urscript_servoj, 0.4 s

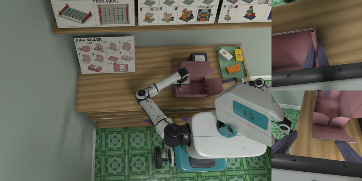R joints 58 72 -86 102 -53 48 -85, 396 -205 858, 3 74 -67, 100 -5 0, 127. L joints 61 29 -74 96 -115 93 -119, 447 112 830, -1 0 -100, 4 100 -1, 9. Torso joints 389. Base. Camera -82 432 2203, 36 -1 -93, -3 -100 0
servoj([1.0191, 1.2591, -1.5002, 1.7884, -0.9165, 0.8457, -1.4767]) # right
rq_move(1) # right
servoj([1.0599, 0.4999, -1.2968, 1.6765, -2.0008, 1.6262, -2.0800]) # left
rq_move(238) # left
set_torso([0.389])
set_base([0.000, 0.000, 0.0000])

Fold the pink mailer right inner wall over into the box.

servoj([1.0707, 1.2886, -1.5914, 2.0597, -1.3405, 0.5644, -1.0304]) # right
servoj([1.0513, 0.4942, -1.3069, 1.6641, -2.0126, 1.6122, -2.0845]) # left
rq_move(255) # left
set_base([0.000, 0.000, -0.0001])
